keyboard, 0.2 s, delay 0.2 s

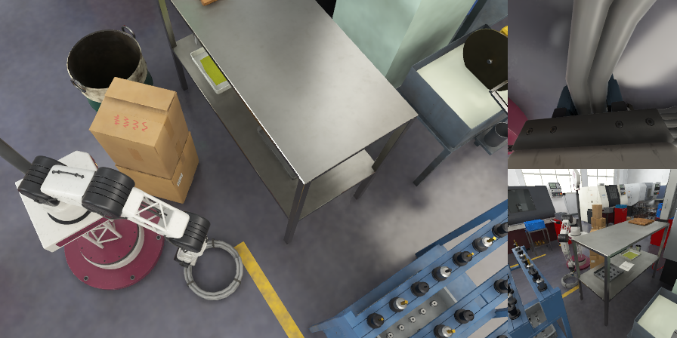R -373 2381 442, 0 100 0, 95 0 -31, 31. Camera 2419, -1 92 39, 100 1 0

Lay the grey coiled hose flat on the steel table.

> a1 x31
